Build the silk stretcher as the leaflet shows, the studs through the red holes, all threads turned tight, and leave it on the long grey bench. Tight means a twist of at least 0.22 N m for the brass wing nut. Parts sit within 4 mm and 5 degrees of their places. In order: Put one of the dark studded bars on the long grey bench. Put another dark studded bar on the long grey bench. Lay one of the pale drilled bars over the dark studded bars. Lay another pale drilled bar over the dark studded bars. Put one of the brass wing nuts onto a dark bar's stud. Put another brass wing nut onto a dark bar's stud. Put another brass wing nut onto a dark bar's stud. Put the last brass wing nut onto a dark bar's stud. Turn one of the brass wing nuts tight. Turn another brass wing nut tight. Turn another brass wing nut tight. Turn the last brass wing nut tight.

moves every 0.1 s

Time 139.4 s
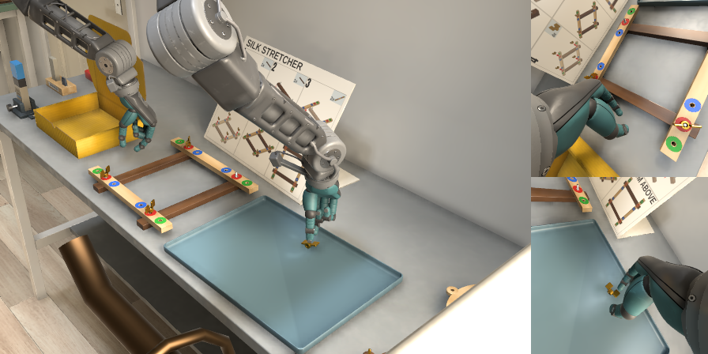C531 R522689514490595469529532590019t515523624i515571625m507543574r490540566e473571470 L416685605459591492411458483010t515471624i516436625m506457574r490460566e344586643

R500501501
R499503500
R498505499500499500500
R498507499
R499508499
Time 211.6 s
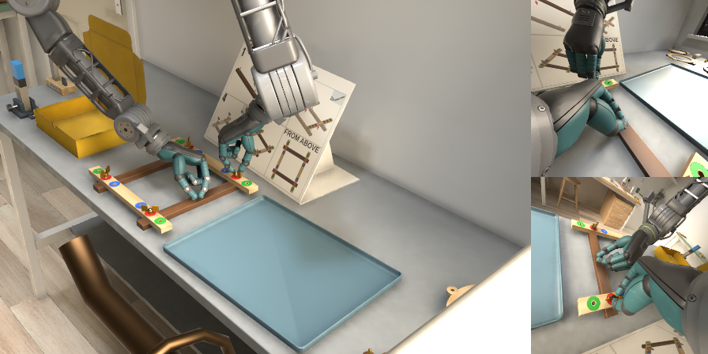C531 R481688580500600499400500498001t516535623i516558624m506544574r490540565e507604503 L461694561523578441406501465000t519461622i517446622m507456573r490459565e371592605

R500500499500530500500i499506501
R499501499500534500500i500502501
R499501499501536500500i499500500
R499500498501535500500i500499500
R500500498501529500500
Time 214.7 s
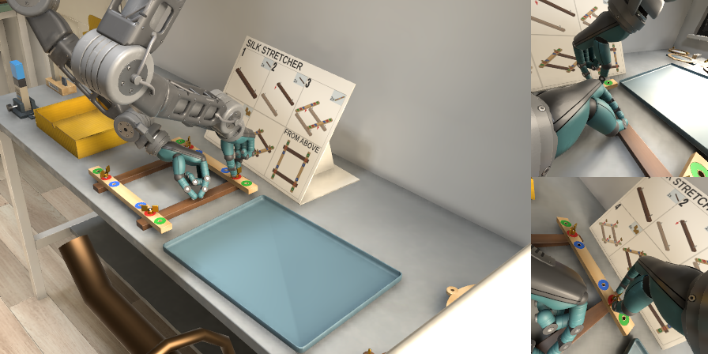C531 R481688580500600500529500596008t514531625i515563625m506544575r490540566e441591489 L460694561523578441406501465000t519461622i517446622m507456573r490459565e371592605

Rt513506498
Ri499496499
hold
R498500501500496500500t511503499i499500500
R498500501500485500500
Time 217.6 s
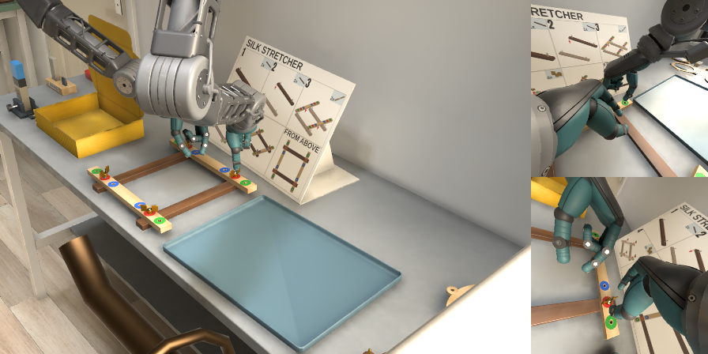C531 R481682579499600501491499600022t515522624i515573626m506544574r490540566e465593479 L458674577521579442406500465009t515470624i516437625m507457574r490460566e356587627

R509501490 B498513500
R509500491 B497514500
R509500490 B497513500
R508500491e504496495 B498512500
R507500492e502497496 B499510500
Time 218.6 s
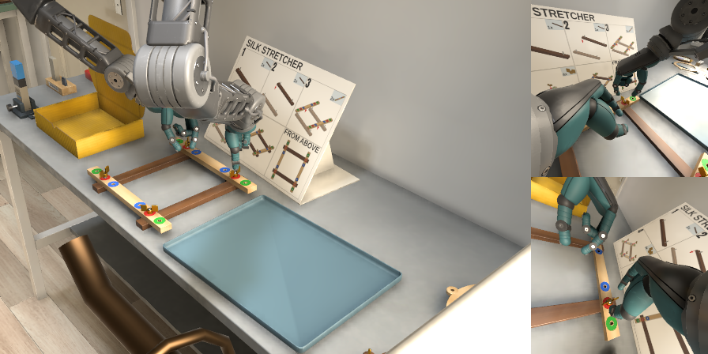C531 R481682580499600501491499600022t515522624i515573626m506544574r490540566e464591481 L452674584522579442406500465009t515470624i516437625m507457574r490460566e350587634

hold
hold
R500492500 L498497501
R500483500 L493495504
R499479500 L480505511
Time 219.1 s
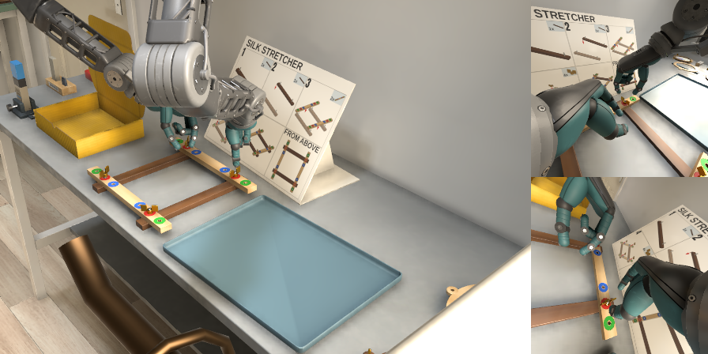C531 R481679580500600501491499600022t515522624i515573626m506543574r490540566e463589480 L451673585522579442406500465009t515470624i516437625m507457574r490460566e349586634

R499481500 L468518519
R500488500 L457528525
L454532528
L460529524
L471524517
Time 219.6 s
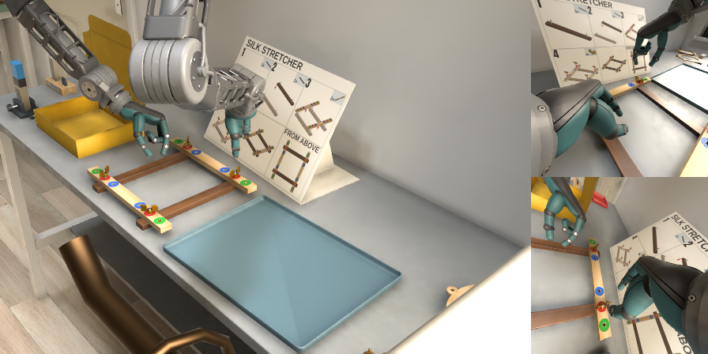C531 R481673580500600501491499600022t515522624i515573626m506543574r490540566e463588478 L433685596522579442406500465009t515470624i516437625m507457574r490460566e344580637

L484519509
L494514503
R500500500 L500507500
hold
L500501500
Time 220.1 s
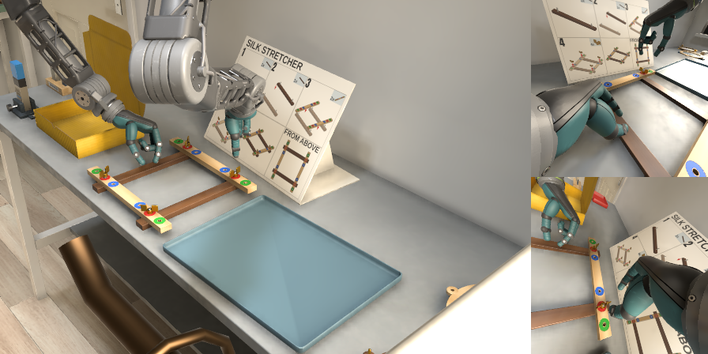C531 R481674580500600501491499600022t515522624i515573626m506543574r490540566e463588478 L427692599522578442406500465009t515470624i516437625m507457574r490460566e345582636

hold
hold
L500502500
L500505500
L500507500
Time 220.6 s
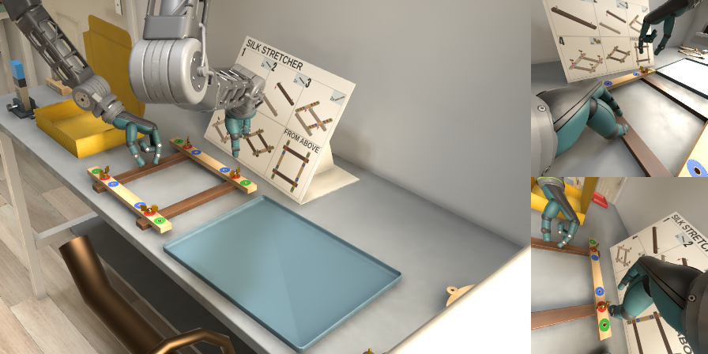C531 R481674580499600501491499600022t515522624i515573626m506543574r490540566e463588478 L427693599521579442406500465009t515470624i516437625m507457574r490460566e346583636

L500507500
Lt499498500i500502500
L499506499501500501500t499493499i500506499m500500498r500500498
Lt499489497i501509497m500500497r500500497
Lt498491498i500507498m500500497r500500497
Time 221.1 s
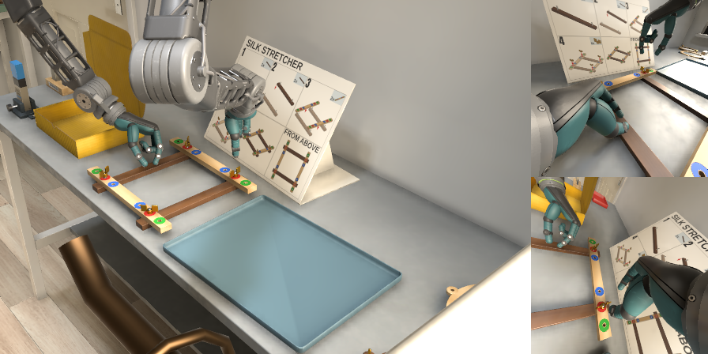C531 R481674580500600501491499600022t515522624i515573626m506544574r490540566e463588478 L428694600522578442406501465001t518465623i517442624m507456573r490460565e347583635

Lt498498500i500501500m500500497r500500497
R499500502 L498506500t497503501i499496501m500500497r500500497
R497499506501499501500 L499508500t497504501i499494502m500500497
R495498512502499502500 L499509500t497505501r500499499
R493498519503498502500e507509508 Li498493502m499500500r500499500
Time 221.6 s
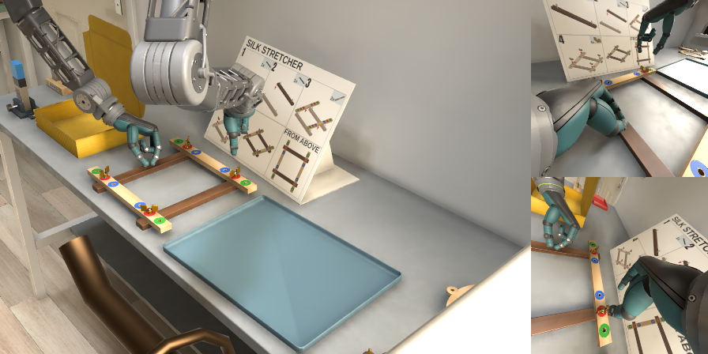C531 R479673583498600502490498599022t515522624i515573626m506544574r490540566e463589479 L427694600522578442406501465000t519463622i517446623m507456568r490459561e347584635

R489497525504497502500e511512511 L498509499t496505502m500500502r500500502
R486495530505496503500e513514514 Li498492503m500500503
R482493534506495504500e515515517 Lt496506502r500501502
R480493536506493504500e519516520 Li498491503m500500502r500500502
R477492537505492504500e522516522
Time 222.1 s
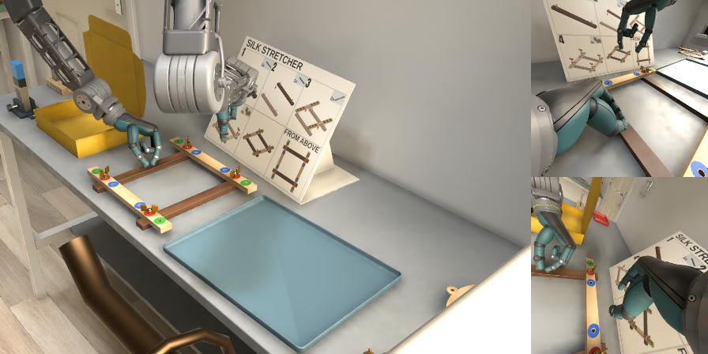C531 R471671599492599511482488598022t515522624i515573626m506544574r490540566e470596487 L427694599522578442406501465000t520463623i517447622m507456571r490460563e347584635

R475491537505491504500e525516525 Lm500500501
R473491535505490503500e528515527 Lm500500501
R472492531504489502500e530513528
R472494526503488502500e531510530 Lr500500501
R473496521502487501500e533507531
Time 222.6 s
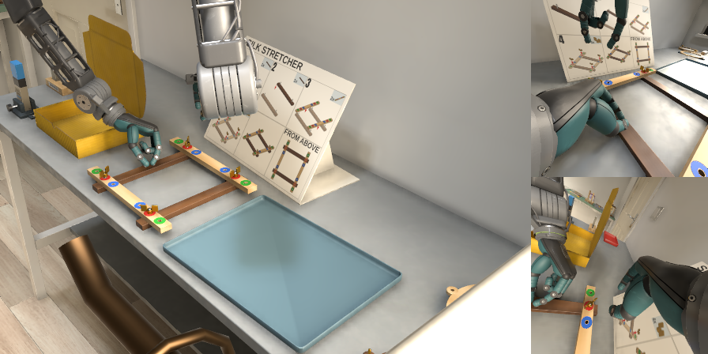C531 R458667616486598516467480592022t515522624i515573626m506544574r490540566e485604502 L427694599522578442406501465000t520463623i517447622m507457573r490459564e347584635

R476499515501486499500e534504531
R479503509500486498500e534502530
R483507504499487497500e533499530
R488510499497488496500e532496528
R494513495497488495500e530493527 Lm500500501
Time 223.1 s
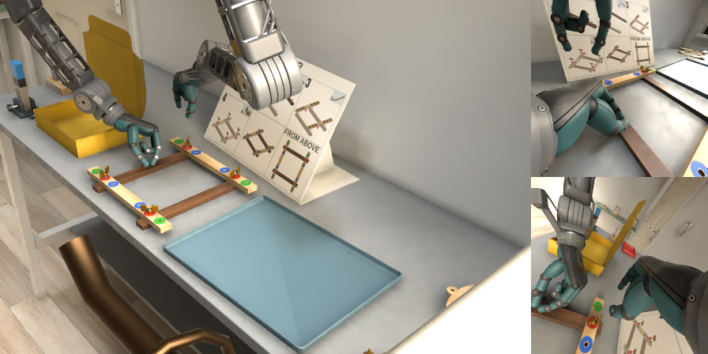C531 R446669622486598512445482581022t515522624i515573626m506544574r490540566e502604518 L427694599522578442406501465000t520463623i517447622m507456573r490459565e347584635

R498514492496489495500e528492525
R503515490496490495500e525491522
R506515490496492494500e522491519
R508513490497493494500e519491517
R508511491497495495500e516492514
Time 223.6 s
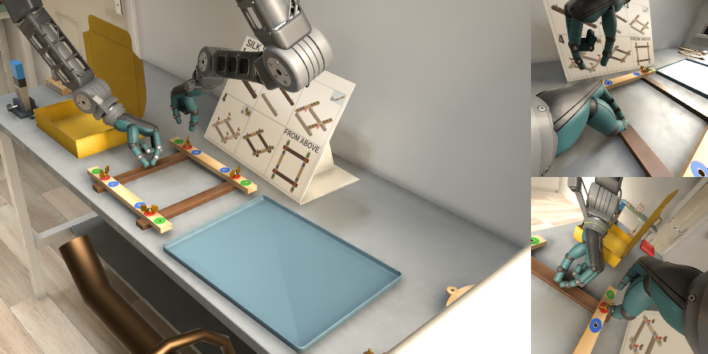C531 R448677617496600503428495570022t515522624i515573626m506544574r490540566e515600529 L427694599522578442406501465000t520463623i517447622m507457573r490459565e347584635

R508509493497496496500e512493511
R506507495498497497500e508495507
R503504497
R501501498
hold
hold
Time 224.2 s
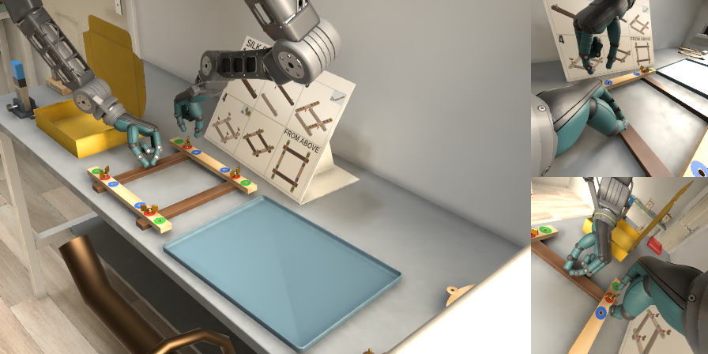C531 R451680614500600500426500567022t515522624i515573626m506544574r490540566e518598532 L427694599522578442406501465000t520463623i517447622m507457573r490459565e347584635

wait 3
R500500499
hold
hold
R500501499
R496504498
R493508497499500500500
R494512498
R498514499
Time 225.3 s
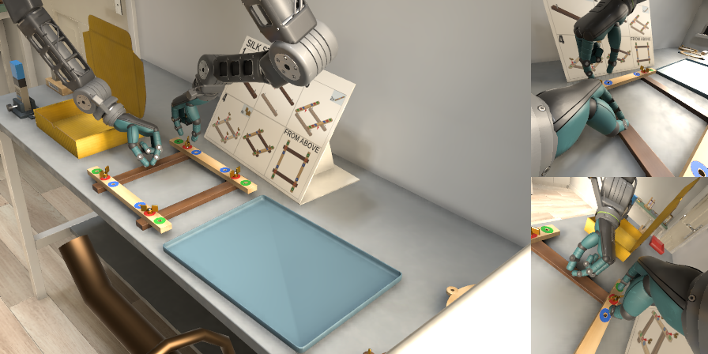C531 R449682614500600500426500567022t515522624i515573626m506544574r490540566e516599532 L427694599522578442406501465000t520463623i517447622m507457573r490459565e347584635

R500512501
R502508504
R508504507
R513501509
R519500505
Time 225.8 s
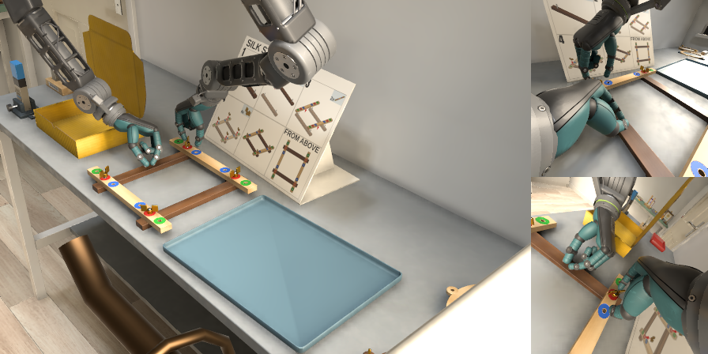C531 R451687616500600499426500567022t515522624i515573626m506544574r490540566e517599535 L427694599522578442406501465000t520463623i517447622m507457573r490459565e347584635

R521500499
R520500491i500497499
R513500484500500500500 L498510500
R503501480i501495499
R494501482i501494499
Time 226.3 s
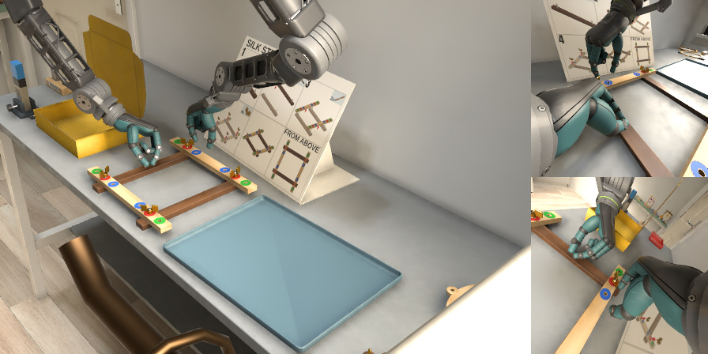C531 R458687612500600500425500567023t515522624i515575625m506544575r490540566e521596531 L427694599522578441406501465000t520463623i517447622m507457573r490459565e347584635

R484500487
R479501493
R477501502i500498500
R480500509i500500501 L498509499
R488500515i500503501
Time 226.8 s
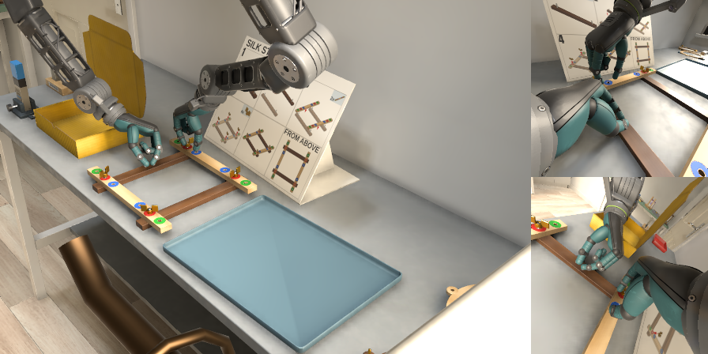C531 R449687610500600500426500567018t515522624i516566624m506543574r490540566e516599530 L427694599522578441406501465000t520463623i517447622m507457573r490459565e347584636

R497500519i500505501
R508500517i499507501
R517499513i499508501
R523499506
R524500500i498503500
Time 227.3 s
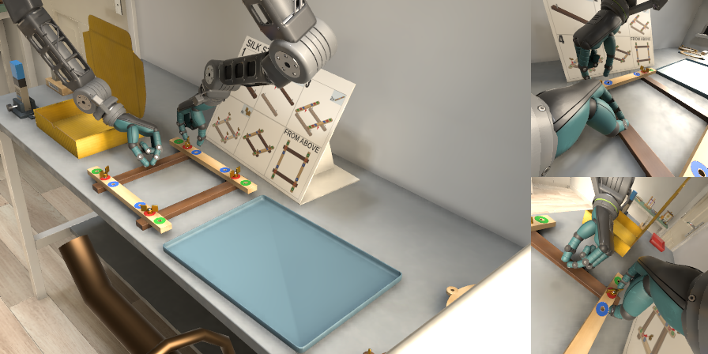C531 R453687616500600500425500566023t515522624i516576626m506544575r490540566e518598536 L427694599522578442406501465000t520463623i517447622m507457573r490459565e347584635

R520500490
R513500484i499497500
R502501481i500495500
R493501482i501493500
R484501487i501492500
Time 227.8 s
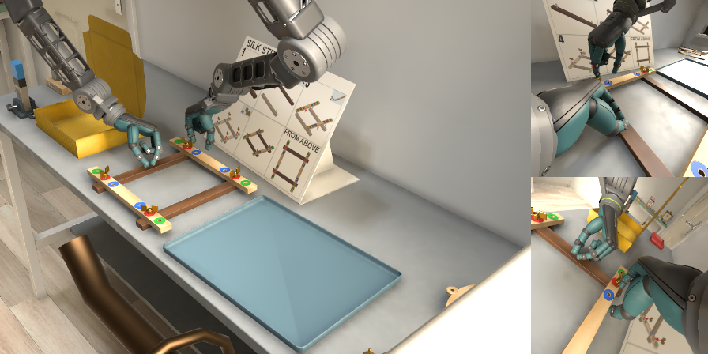C531 R457687610500600500426500567024t515521624i513577626m506543574r490540566e520596529 L427694599522578442406501465000t520463623i517447622m507457573r490459565e347584635

R479501494i502492499
R477500503
R480500510
R489500516i500503501
R498500518i500505501
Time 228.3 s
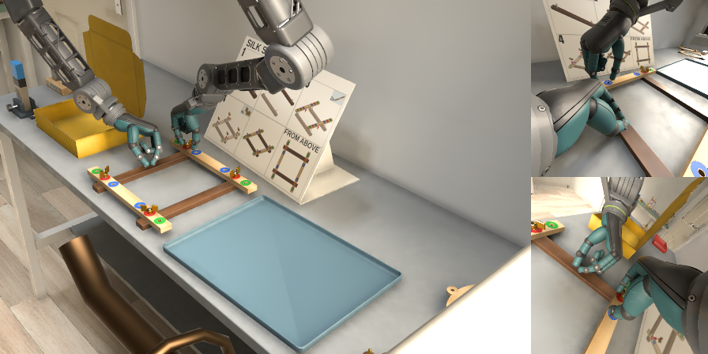C531 R448687612500600499426500567018t515521624i516565624m506543574r490540566e514600531 L427694599522578442406501465000t520463623i517447622m507457573r490459565e347584635

R510500517i499507501
R517500513i499508501
R523499506e515490507
R524499498i499503500
R520500489i499499500
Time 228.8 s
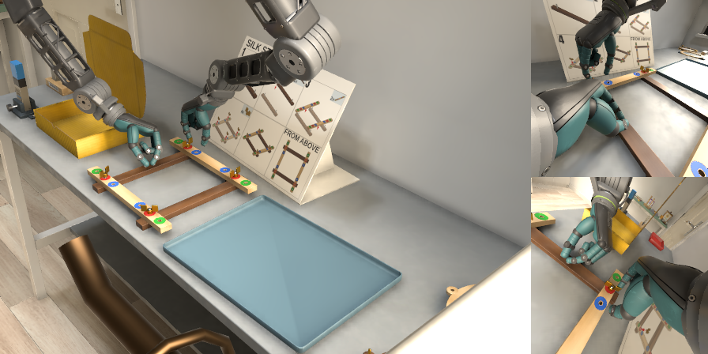C531 R456687616500600500425500566024t515522624i515578626m506544575r490540566e519597535 L427694599522578442406501465000t520463623i517447622m507456573r490459565e347584635

R511501483i499496500
R501501481i500494500
R492501483i501493499
R483501488i501492499
R478501495i501493499
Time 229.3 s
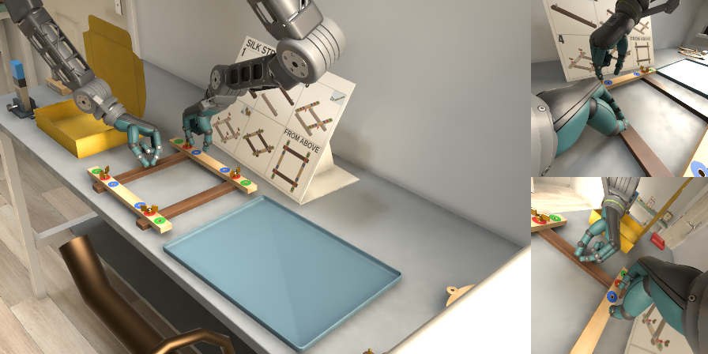C531 R456687609500600500426500567023t515521624i514575625m506543574r490540566e519597529 L427694599522578442406501465000t520463623i517447622m507457573r490459565e347584635

R477500504
R481500511
R491500516i500503501
R500500519i500505501
R511499517i500507501
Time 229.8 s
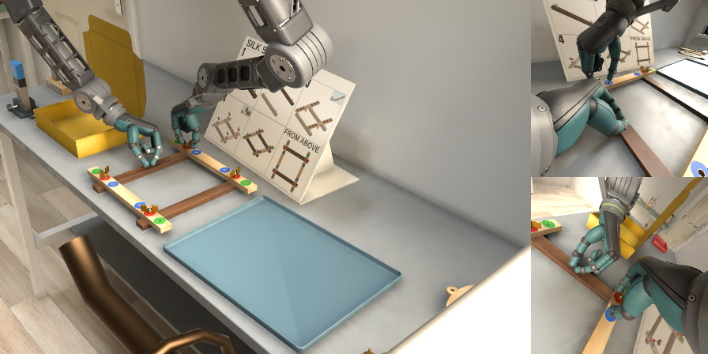C531 R448688614500600499425500567018t515522624i516566625m506543574r490540566e515600534 L427694599522578442406501465000t520463623i517447622m507456573r490459565e347584635

R518499512i499507501
R523499505i498507501
R524500497
R518501488
R510501483i500496499
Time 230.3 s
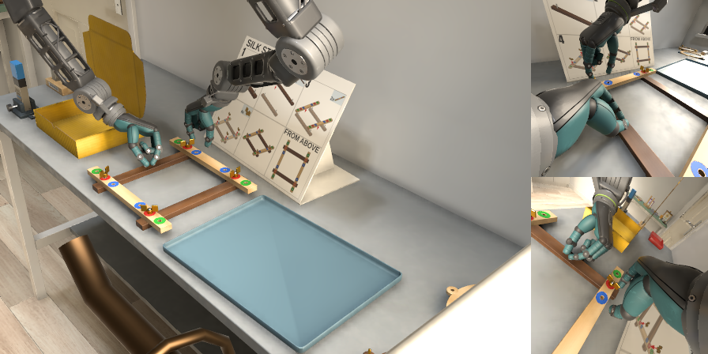C531 R457687615500600500425500566024t515522624i514578626m506544575r490540566e520596534 L427694599522578442406501465000t520463623i517447622m507456573r490459565e347584635

R499500482i500494499
R490501483i501493499
R482501489i501493500
R478501496i501494500
R478500505i501496500
